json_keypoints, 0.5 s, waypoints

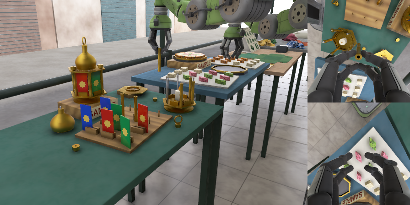R 392 -461 202, 0 0 -100, 61 79 0, 28, tips 19 -22 146, 18 22 146, -18 22 146, -18 -22 146. L 581 -70 259, 0 0 -100, 95 32 0, 7, tips 18 11 146, 18 -12 146, -18 -5 145, -18 5 145. Base. Camera -38 878 422, 54 -77 -34, -82 -57 0
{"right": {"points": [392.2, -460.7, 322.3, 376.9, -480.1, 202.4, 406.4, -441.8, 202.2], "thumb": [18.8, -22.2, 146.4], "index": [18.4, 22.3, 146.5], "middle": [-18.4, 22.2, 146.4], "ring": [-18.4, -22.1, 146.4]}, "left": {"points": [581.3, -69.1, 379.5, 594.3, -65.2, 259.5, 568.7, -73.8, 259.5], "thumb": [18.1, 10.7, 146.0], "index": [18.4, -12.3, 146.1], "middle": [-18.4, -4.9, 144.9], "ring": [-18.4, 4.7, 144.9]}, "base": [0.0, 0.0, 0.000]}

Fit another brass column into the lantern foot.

{"right": {"points": [392.0, -461.0, 322.2, 376.7, -480.5, 202.3, 406.4, -441.9, 202.1], "thumb": [18.1, -22.6, 146.3], "index": [18.4, 22.6, 146.5], "middle": [-18.4, 22.9, 146.4], "ring": [-18.4, -21.9, 146.4]}, "left": {"points": [539.4, -158.1, 371.9, 547.5, -154.9, 251.8, 529.3, -163.3, 252.1], "thumb": [18.2, -12.4, 133.2], "index": [18.4, 21.1, 126.3], "middle": [-18.4, 25.4, 125.2], "ring": [-18.4, -25.5, 125.2]}, "base": [0.0, 0.1, 0.000]}
